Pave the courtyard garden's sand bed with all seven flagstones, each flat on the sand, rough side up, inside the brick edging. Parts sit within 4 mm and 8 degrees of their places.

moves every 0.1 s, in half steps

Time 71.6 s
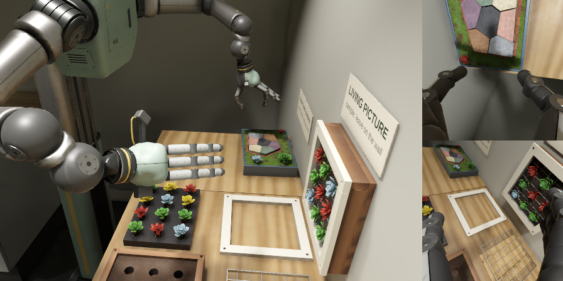C529 R489591391568537563573458446126t500425645i523574647m500574647r477574647e377566388 L543628560529596498406529518070t500544645i523398629m500457647r477401633e496540628

L486484607504498481500t500513499m500488499r500496496e438490589
L488496600503498483500t500512499m500489499e434502580
L489500577503500488500e445502563
L492498553502500489500t500505500
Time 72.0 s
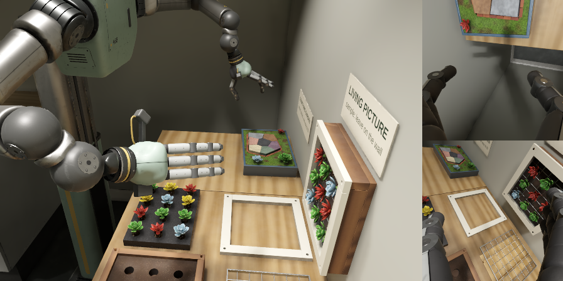C529 R489590392568537563573458446126t500425645i523574647m500574647r477574647e378566388 L541625580540592500410540519096t500557645i523398629m500444647r477401633e483539645

L495500527r500496496
hold
hold
Lr500496496
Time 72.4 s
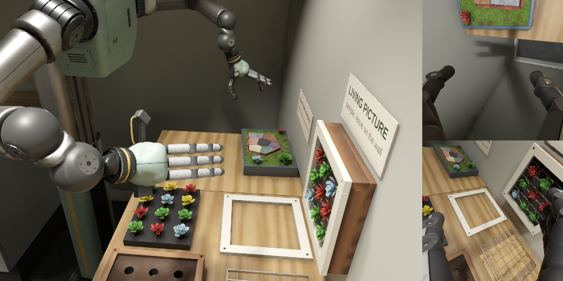C529 R489591391568537563573459446126t500425645i523574647m500574647r477574647e378566388 L540626583543590500411542519100t500560645i523398629m500442646r477402633e480539648

hold
hold
Lr500496496
hold
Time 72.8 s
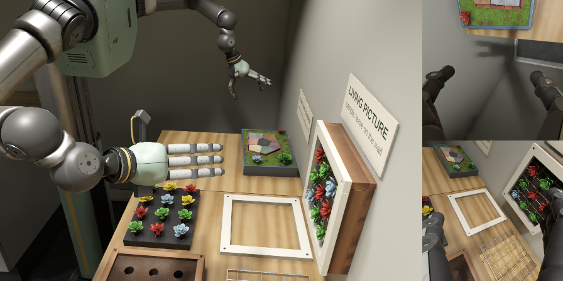C529 R489591391568537563573458446126t500425645i523574647m500574647r477574647e378566388 L540626583543591500411542519100t500560645i523398629m500442646r477402633e480539648

hold
hold
Lr500496496
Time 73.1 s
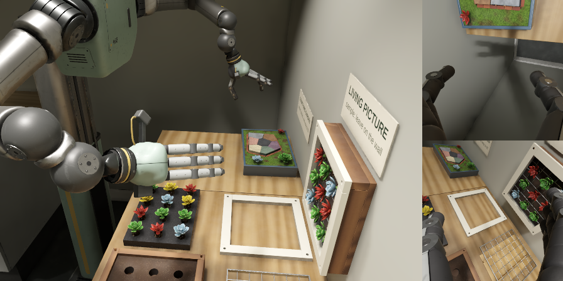C529 R489591391568537563573459446126t500425645i523574647m500574647r477574647e378566388 L540626583543591500411542519100t500560645i523398629m500442646r477402633e480539648

hold
hold
hold
Lr500496496
hold
hold
hold
Lr500496496
hold
hold
hold
Lr500496497
hold
hold
Lr500496496
hold
Lr500496497
Lr500498498
Lr500497497
done
